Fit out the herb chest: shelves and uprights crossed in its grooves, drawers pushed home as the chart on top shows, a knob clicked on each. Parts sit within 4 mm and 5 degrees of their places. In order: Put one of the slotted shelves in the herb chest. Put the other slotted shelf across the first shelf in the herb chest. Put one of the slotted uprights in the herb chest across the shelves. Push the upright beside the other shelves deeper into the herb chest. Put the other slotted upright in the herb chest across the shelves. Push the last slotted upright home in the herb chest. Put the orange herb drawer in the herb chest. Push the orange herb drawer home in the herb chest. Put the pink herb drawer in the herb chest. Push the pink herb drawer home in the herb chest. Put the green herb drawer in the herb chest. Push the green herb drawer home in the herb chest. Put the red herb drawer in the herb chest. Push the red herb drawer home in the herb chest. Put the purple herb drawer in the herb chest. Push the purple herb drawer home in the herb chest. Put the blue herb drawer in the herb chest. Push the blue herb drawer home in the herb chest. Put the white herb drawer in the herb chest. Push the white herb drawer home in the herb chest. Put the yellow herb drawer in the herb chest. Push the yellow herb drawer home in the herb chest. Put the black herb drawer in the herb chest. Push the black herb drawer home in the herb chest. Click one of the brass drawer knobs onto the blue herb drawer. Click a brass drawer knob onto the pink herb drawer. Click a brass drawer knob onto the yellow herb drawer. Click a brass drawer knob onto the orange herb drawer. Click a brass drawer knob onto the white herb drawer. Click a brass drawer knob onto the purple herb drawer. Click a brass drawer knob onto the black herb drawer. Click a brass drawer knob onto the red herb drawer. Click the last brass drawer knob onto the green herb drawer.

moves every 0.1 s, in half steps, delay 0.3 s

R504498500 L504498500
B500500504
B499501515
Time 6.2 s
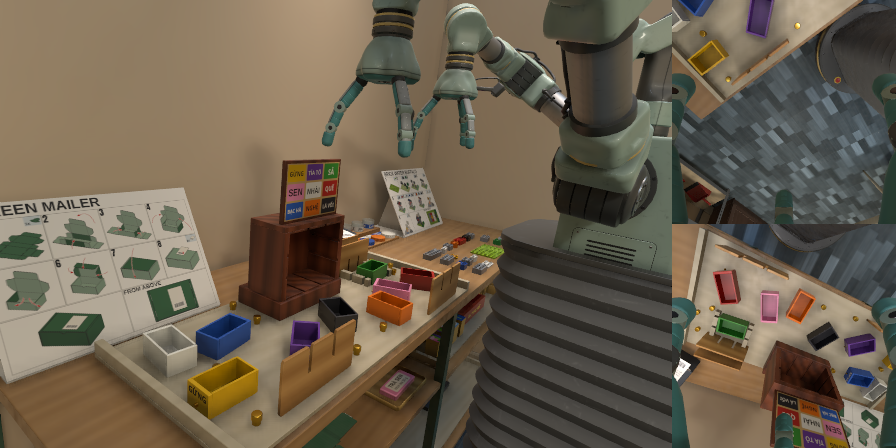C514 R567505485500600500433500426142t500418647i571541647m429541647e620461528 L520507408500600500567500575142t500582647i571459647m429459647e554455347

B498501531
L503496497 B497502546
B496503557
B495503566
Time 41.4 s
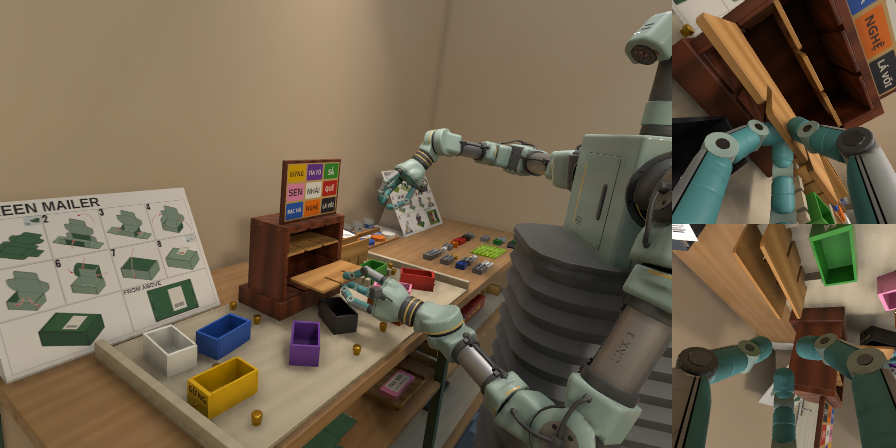C514 R545555551439578483514490402023t500480647i517510647m483510647e650516572 L517588466421492560508400496002t500511647i504495646m493495644e596602368

L492498506
L491498504
L492498506
L492496506
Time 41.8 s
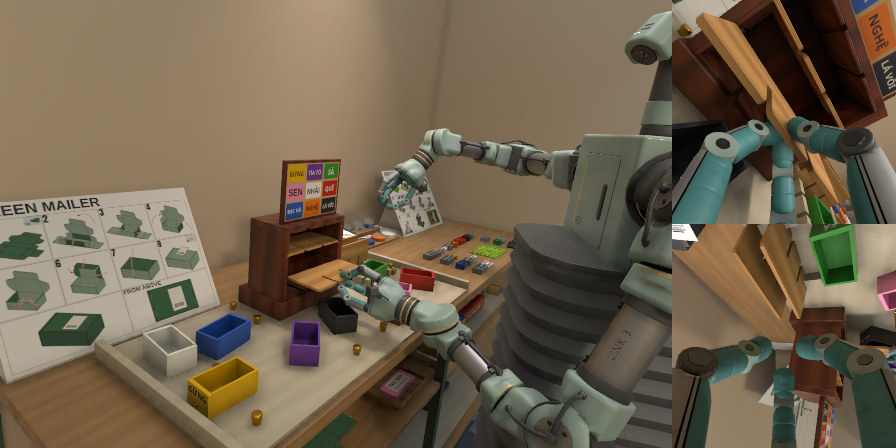C514 R545555551439578483514490402023t500480647i517510647m483510647e650516572 L515588467421492560508400496002t500511647i504495646m493495644e595601369

hold
hold
hold
L483496510
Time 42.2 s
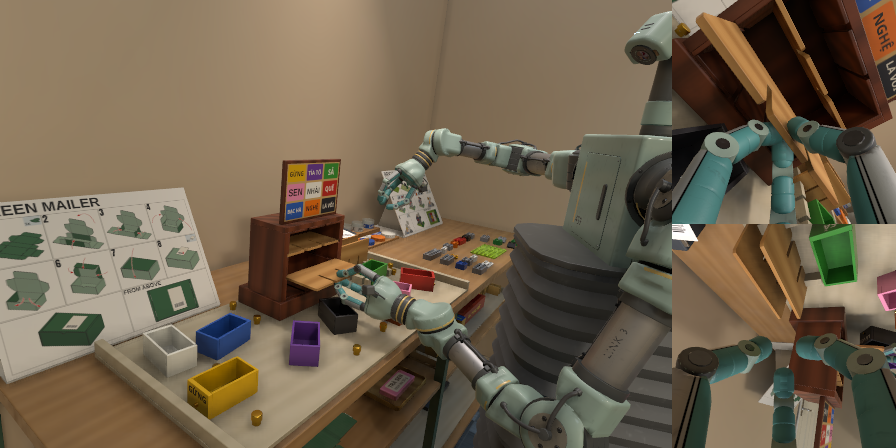C514 R545555551439578483514490402023t500480647i517510647m483510647e650516572 L513588468421492560508400496002t500511647i504495646m493495644e594601371

L463496525
L447496537
L442498542
L440498542
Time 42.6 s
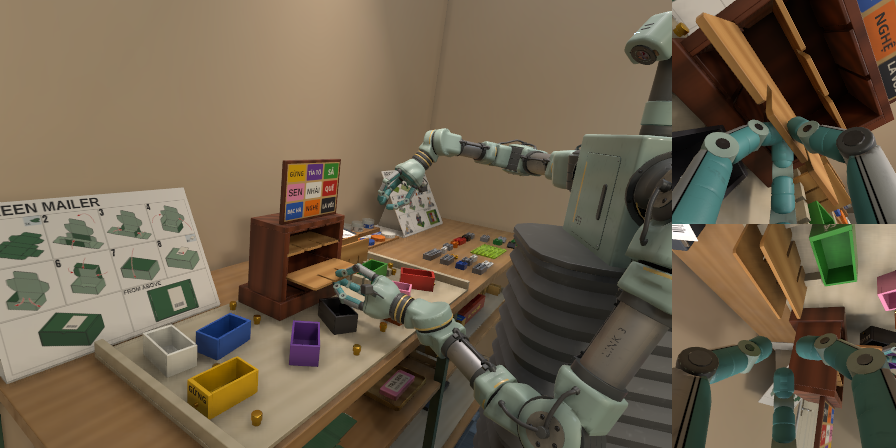C514 R545555551439578483514490402023t500480647i517510647m483510647e650516572 L513588469421492560508400496002t500511647i504495646m493495644e593601372

L444496541500498500500
L451496533
L466496526
L480498514
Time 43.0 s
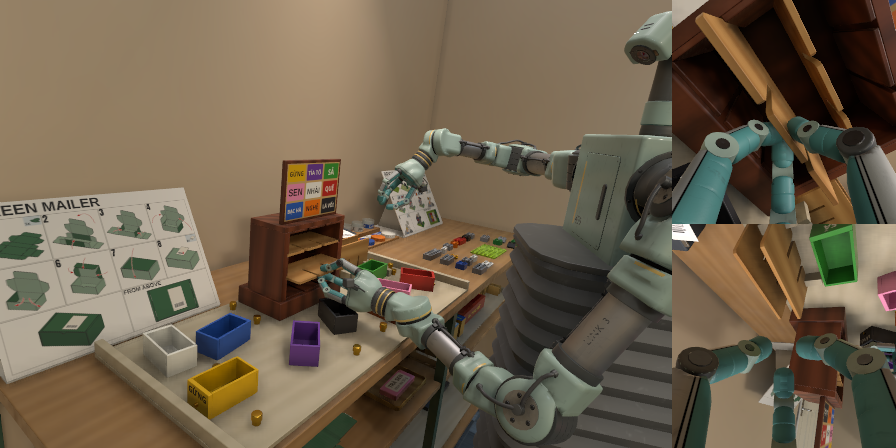C514 R544555551439578483514490402023t500480647i517510647m483510647e650516572 L503588476421491560508400496002t500511647i504495646m493495644e586598381

hold
Li485512488
hold
hold
